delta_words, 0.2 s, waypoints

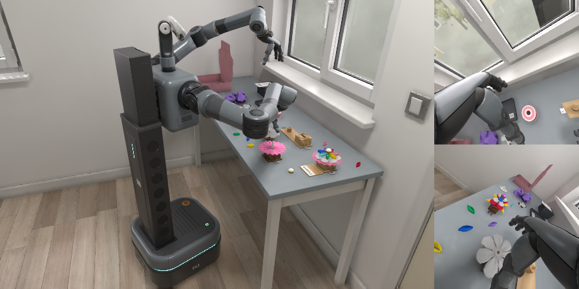R 259 683 1392, -1 100 -1, -29 0 96, 96, tips 17 -31 112, 31 123 112, 6 124 113, -20 124 110. L 282 409 1596, 0 100 0, -81 0 -59, 96, tips 17 13 122, 29 -106 123, 6 -107 125, -18 -107 121. Base. Camera 757, -1 49 87, 100 1 0

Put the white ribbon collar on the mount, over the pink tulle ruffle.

R right 1 down 13 tipaway 0t500507505i499493506m500493506r501495504 L right 0
